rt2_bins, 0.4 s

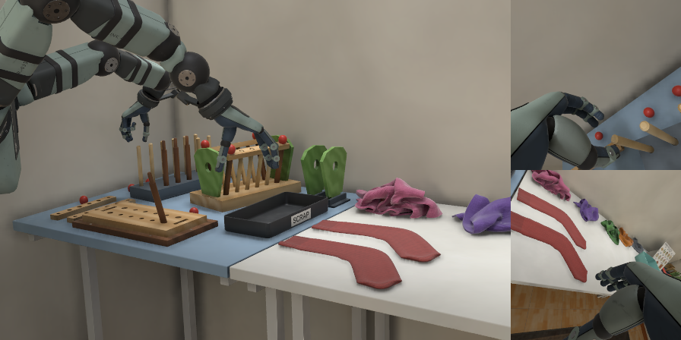R 542 -238 254, 0 0 -100, 100 1 0, 81, tips 13 -10 103, 18 89 104, 3 90 105, -11 90 102. L 428 629 178, -1 0 -100, 80 -59 -1, 37, tips 12 -14 104, 20 -64 105, 6 -64 106, -9 -34 55. Base. Camera 227 -1532 531, 24 95 -21, 97 -26 -4

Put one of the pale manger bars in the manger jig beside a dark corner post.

0 128 128 128 128 128 128 0 128 128 128 128 128 128 128 128 128 128 128 128 129 125 100 128 126 128 185 128 124 128 128 133 128 128 135 128 128 128 128 128 128 128
